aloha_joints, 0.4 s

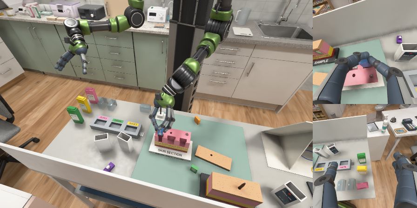R joints 29 3 91 64 -96 26, 581 -289 256, 77 28 -58, 34 -94 0, 126, tips 0 -75 146, 12 74 147, -12 74 147. L joints 0 -11 92 35 -38 55, 563 230 158, 75 33 -57, 20 -94 -29, 5, tips 0 13 144, 12 1 143, -12 -18 147. Torso joints 830. Base. Camera 877 432 660, -58 -41 -70, -58 82 0
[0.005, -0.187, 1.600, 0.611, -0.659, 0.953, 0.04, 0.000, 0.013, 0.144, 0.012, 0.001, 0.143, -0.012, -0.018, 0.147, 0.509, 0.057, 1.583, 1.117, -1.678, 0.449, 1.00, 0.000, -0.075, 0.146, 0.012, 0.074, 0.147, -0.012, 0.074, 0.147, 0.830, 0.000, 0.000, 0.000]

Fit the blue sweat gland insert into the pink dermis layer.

[-0.021, -0.173, 1.589, 0.509, -0.658, 1.054, 0.00, 0.000, 0.006, 0.142, 0.012, 0.002, 0.143, -0.012, -0.002, 0.141, 0.509, 0.056, 1.584, 1.117, -1.678, 0.449, 1.00, 0.000, -0.075, 0.146, 0.012, 0.074, 0.147, -0.012, 0.074, 0.147, 0.830, 0.000, 0.000, 0.000]
